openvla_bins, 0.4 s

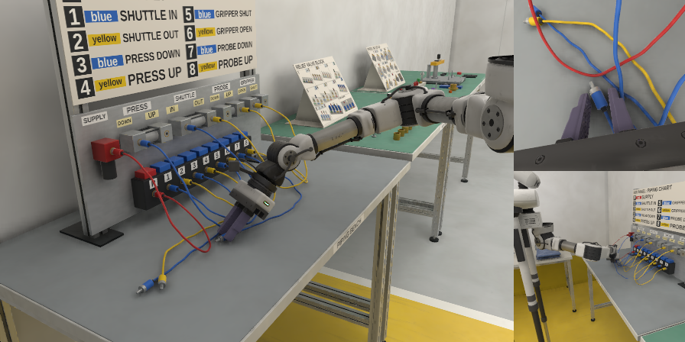R -70 142 1019, -60 80 -8, -49 -28 83, 25. Base. Camera 488, -3 -94 -33

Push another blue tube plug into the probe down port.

128 128 128 128 128 128 0 128 128 128
